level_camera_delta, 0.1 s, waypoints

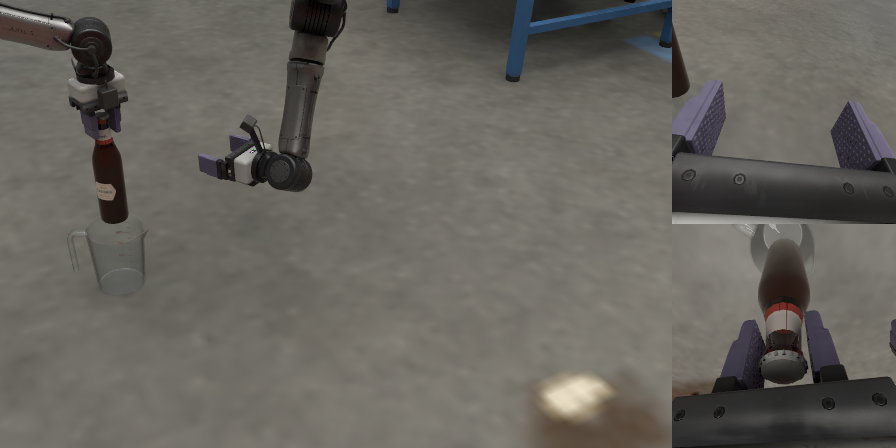R -427 728 1413, 0 100 0, 72 0 69, 36. L -213 824 1495, -86 5 51, 52 0 86, 94. Base. Camera 1109, 2 55 83, 100 -4 0

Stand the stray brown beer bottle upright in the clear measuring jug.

R498499499500501500464 L501500502500501500500 B500500500
